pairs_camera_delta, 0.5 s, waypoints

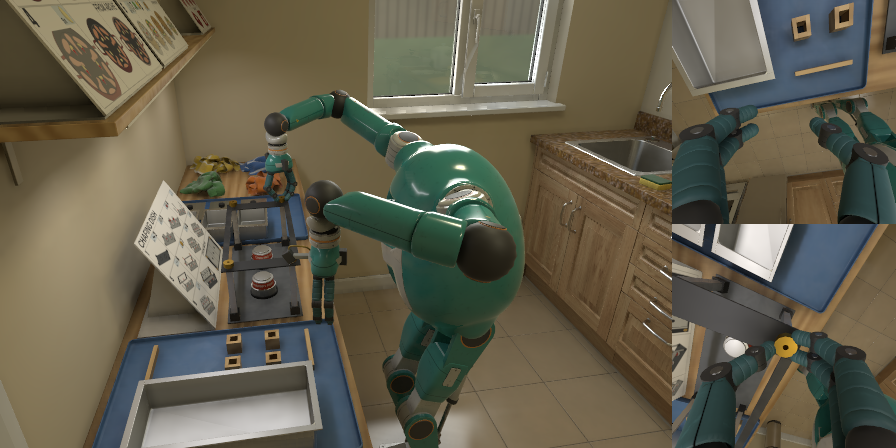R -176 -88 1546, 1 90 43, 80 -27 53, 14, tips 0 -16 144, 12 16 146, -12 14 145. L -19 168 980, 1 91 42, 10 -42 90, 57, tips 0 38 145, 12 -37 147, -12 -37 147. Base. Camera 775, -1 -90 -43

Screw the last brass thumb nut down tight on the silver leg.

R: position x=-3 y=-2 z=+1 rotation rx=+0.7 ry=+57.7 rz=+27.7 grip=-14 thumb thumb_x=+0 thumb_y=+27 thumb_z=-14 index index_x=+0 index_y=-23 index_z=-10 middle middle_x=+0 middle_y=-20 middle_z=-9 | L: position x=+0 y=+0 z=+0 grip=+1 thumb thumb_x=+0 thumb_y=+0 thumb_z=+0 index index_x=+0 index_y=-1 index_z=+0 middle middle_x=+0 middle_y=+0 middle_z=+0 | base forward=+0 left=+0 turn_left=+0.0
